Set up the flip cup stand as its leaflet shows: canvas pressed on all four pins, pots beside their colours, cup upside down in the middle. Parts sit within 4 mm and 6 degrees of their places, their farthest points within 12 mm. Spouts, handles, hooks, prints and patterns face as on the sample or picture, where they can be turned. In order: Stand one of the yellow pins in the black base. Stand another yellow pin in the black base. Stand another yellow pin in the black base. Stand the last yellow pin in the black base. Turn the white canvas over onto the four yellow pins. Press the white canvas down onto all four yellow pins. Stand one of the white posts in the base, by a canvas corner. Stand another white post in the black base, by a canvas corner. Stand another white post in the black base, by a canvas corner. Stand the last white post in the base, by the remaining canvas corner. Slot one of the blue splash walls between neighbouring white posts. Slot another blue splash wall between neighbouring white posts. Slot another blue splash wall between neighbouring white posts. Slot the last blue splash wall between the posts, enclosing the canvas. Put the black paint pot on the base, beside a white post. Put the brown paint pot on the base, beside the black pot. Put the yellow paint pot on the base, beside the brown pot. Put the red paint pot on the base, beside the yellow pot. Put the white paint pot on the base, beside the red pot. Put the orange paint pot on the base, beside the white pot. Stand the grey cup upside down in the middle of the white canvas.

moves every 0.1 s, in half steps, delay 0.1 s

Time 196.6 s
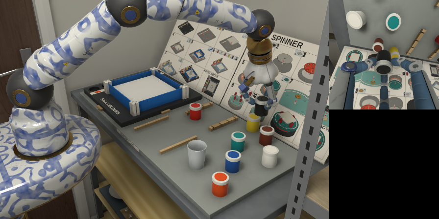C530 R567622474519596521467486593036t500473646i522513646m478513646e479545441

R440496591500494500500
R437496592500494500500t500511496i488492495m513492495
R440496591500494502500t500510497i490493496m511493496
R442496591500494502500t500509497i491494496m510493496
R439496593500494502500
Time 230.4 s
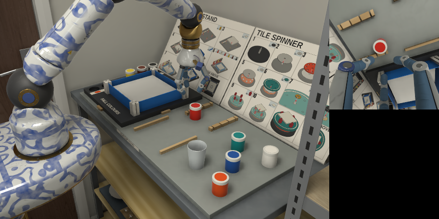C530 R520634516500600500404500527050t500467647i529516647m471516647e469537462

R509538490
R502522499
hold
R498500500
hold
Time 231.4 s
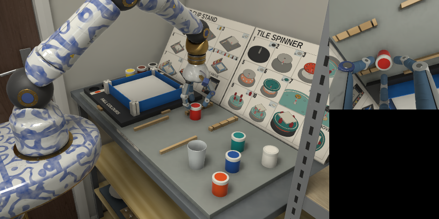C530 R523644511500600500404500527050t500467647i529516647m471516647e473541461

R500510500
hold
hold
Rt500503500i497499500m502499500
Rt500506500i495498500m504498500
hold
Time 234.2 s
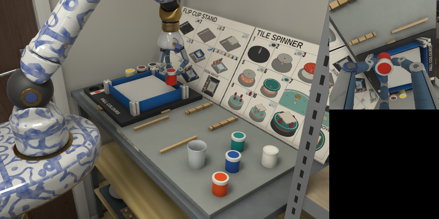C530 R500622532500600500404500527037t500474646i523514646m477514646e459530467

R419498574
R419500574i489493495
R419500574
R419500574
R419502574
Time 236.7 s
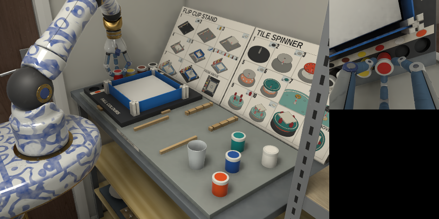C530 R447643581501600500404501528037t500474647i523514647m477513646e445549506

R500510500
R500510500
R500510500
R498510500
hold
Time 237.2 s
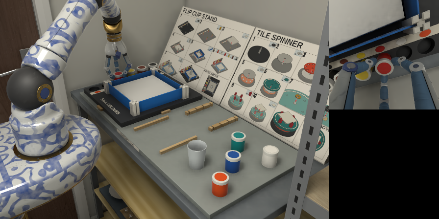C530 R447646582502600500404501528037t500474647i523514647m477513646e445550507

Rt500511496i488492495m511493496
R500500500t500512495i487491494m513492495
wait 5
Rt500506498i493495497m506496497
Rt500500501i499500500m501500500
Rt500499500i501500500m499500500
Rt500499500i501501500m499501500
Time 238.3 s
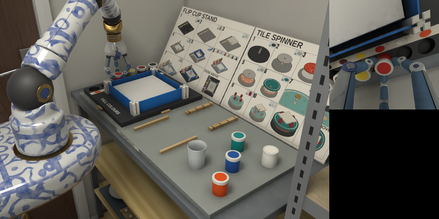C530 R447646582501600500404501528040t500472647i524514647m476513646e445550507

Rt500498499i502501500m498501500
Rt500498500i502501500m498502500
Rt500496500i503502500m497502500
Rt500497500
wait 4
R500480500t500499500i501501500m499501500
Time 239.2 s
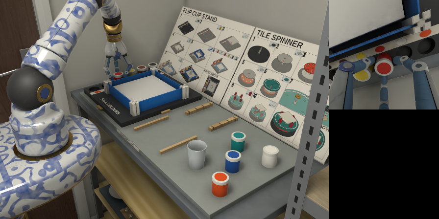C530 R447646582501600500404501528048t500467647i528516647m472516646e445550507

R503458497
R514440485
R528432470500502500500
R550452446500504502500
R566478427500504502500
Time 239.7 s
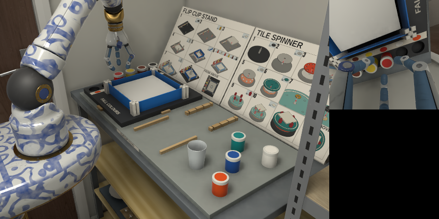C530 R451633577502600501404501528051t500467647i529517647m471517646e445544502

R574492419500504500500
R572496418498504500500
R572498418498506501500
R574498419
R574496419500504500500
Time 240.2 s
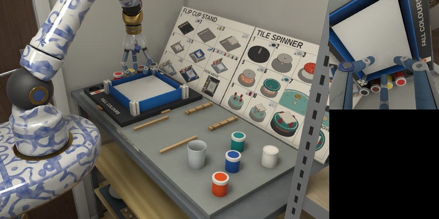C530 R471631555501600500405501533051t500467647i529517647m471517646e451534485

R573496418500506500500
R572496420498506500500
R574498421498504500500
R574498421500504500500
R574498419500506500500
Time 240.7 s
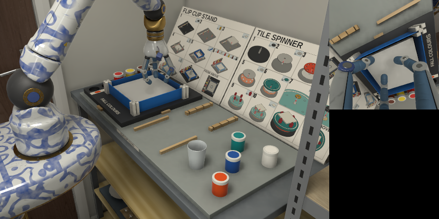C530 R492630532501600500407500537051t500467647i529517647m471517646e456529471

R573498418
R572498420498504500500
R572500420498506500500
R574502419500506500500
R574502419500504500500
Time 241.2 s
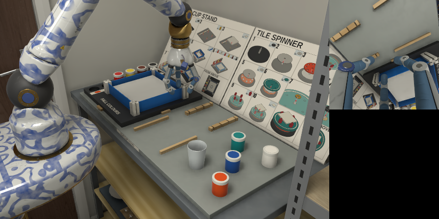C530 R512630510500600500409500541051t500467647i529517647m471517646e461529460

R574502419500504500500
R572502420498504500500
R572502420498504500500
R572504420500506498500
R574504421500506498500
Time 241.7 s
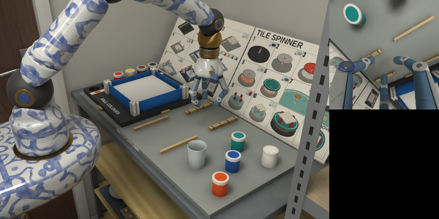C530 R533631488500600500411500545051t500467647i529517647m471517646e468534451

R574504421500504500500
R574504421500504500500
R574504419499504498500
R574504419499504498500
R574504421500506500500
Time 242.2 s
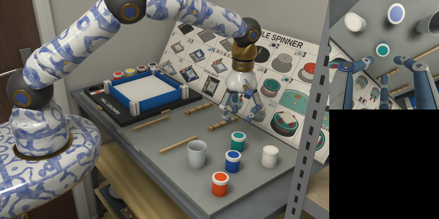C530 R553632465500600500413500549051t500467647i529517647m471517646e478544443

R572506422
R563518433499504498500
R552532444
R532540467
R513540487
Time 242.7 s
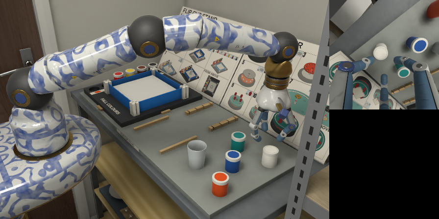C530 R570637447499600500414499552051t500467647i529517647m471517646e489563438

R502524499
hold
R500500500500502500500
R500498500
hold
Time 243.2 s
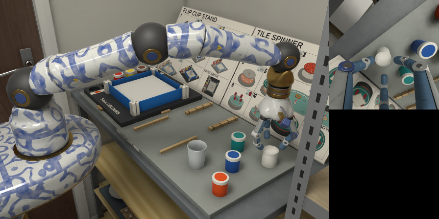C530 R571641446500600500415500552051t500467647i529517647m471517646e491567438

hold
hold
R500514490500498500500
R502526482
R503526486
R501520494
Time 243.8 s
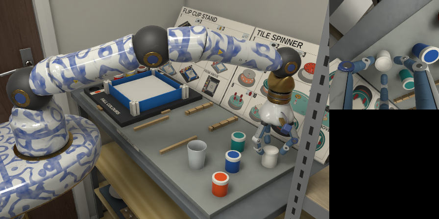C530 R571645444499600500414500552051t500467647i529517647m471517646e491568437

R500510498
hold
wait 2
Rt500505500i496497500m504497500
hold
Rt500505500i496497500
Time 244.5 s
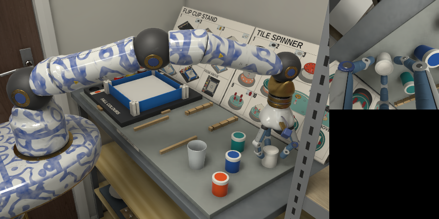C530 R571647443500600500414500552049t500467647i528517647m472516646e492569436

Rt500505500i495497500m504498500
Rt500505500i495497500m504498500
Rt500501500i499500500m502499500
Rt500505498i493496497m506496497
Rt500510496i487493494m513493495
Rt500514494i482490491m517490492
Ri483490492
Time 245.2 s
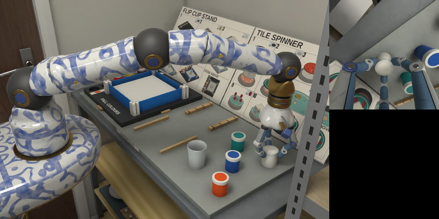C530 R571647443500600500414500552037t500474647i523513646m476513646e492569436

hold
hold
R500488500
R500472502i484491493
R500442502
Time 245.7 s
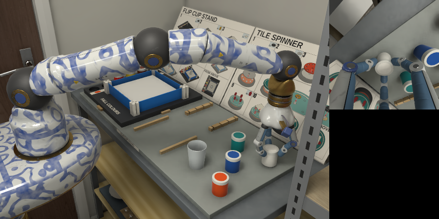C530 R571645443500600500414500552037t500474646i523513646m477513646e492569436

R495416505
R474418525
R452434546
R432460562
R422482570
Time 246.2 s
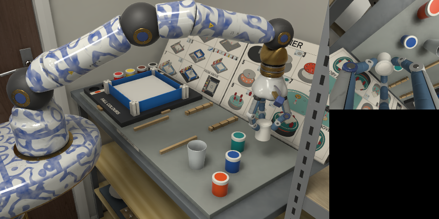C530 R564627450500600499414501552037t500474646i523513646m477513646e486555438

R421492576
R421492576
R421492574
R421492574
R421492574
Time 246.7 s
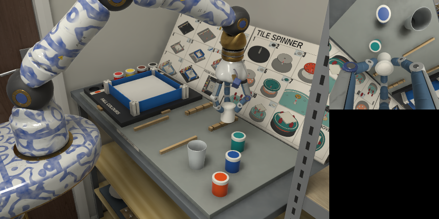C530 R542625471501600499414501552037t500474646i523513646m477513646e471536443

R421492576
R421494574501502502500
R422494572
R423492574
R421492574
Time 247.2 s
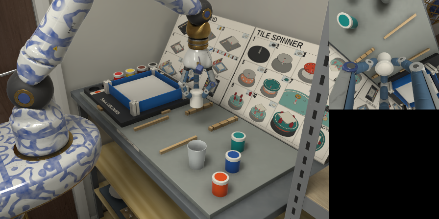C530 R520623492500600500415500552037t500474646i523513646m477513646e460527450

R421494574
R423496574
R423496574
R421496574
R421496574
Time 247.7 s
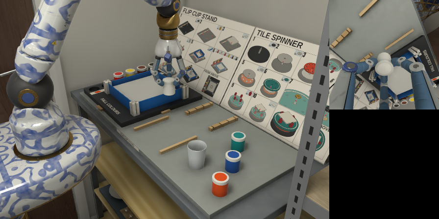C530 R498622512500600500415500552037t500474646i523513646m477513646e451523458

R423498574
R423500574
R421500574
R421498574
R423498574
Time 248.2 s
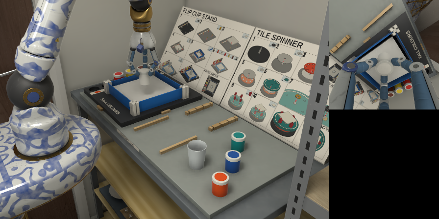C530 R477622533500600500415500552037t500474646i523513646m477513646e446522466

R423498574
R421500574
R423500574
R423500574
R421498574
